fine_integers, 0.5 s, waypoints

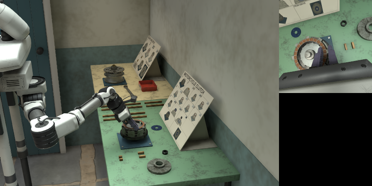R 713 -104 105, 58 1 -81, 0 -100 0, 16. Base. Camera 483 -1480 848, 17 91 -38, 98 -18 -1
71346,-10362,10475,-29861,-50,-9576,1647,0,0,0

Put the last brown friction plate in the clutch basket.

71386,-10361,9616,-29914,-7,-9519,11,15,24,-2
